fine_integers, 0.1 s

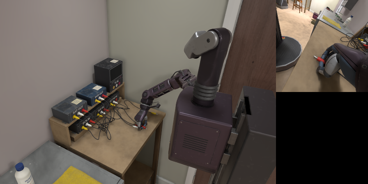R 349 -354 798, -21 8 -98, 36 93 0, 1, tips 15 29 89, 16 48 91, 5 37 55, -8 34 50, -18 33 45. Base. Camera 56 538 1619, 30 -80 -51, -93 -37 3
34854,-35446,79779,-5313,-28722,-610,75,1452,2909,8942,1611,4803,9090,532,3684,5534,-806,3362,5016,-1769,3322,4514,0,0,0

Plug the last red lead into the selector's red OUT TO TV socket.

35078,-35576,80897,-5762,-28561,-445,0,1553,3209,8740,1621,4354,8841,532,3684,5356,-810,3367,4881,-1770,3423,4344,-7,5,0
